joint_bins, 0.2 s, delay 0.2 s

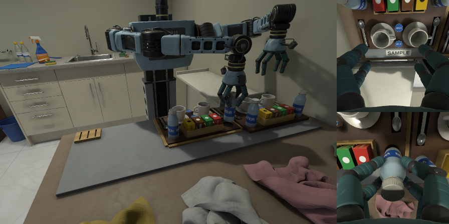R joints 88 -21 -91 49 89 -88 -18, 452 165 130, 0 0 -100, 4 100 0, 22, tips 19 -19 130, 19 19 130, -19 18 130, -19 -19 130. L joints 126 87 -113 114 -83 101 -65, 390 398 222, 0 0 -100, -5 -100 0, 79, tips 19 48 131, 19 -47 132, -19 -48 131, -19 48 131. Torso joints 681. Base. Camera 984 -259 420, -86 25 -45, 30 95 -4

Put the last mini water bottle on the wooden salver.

128 127 128 126 128 128 127 16 128 128 128 128 128 128 128 128 128 128 128 128 128 128 128 128 128 128 128 181 128 128 128 128 128 128 128 128 128 128 128 128 128 128 128 128
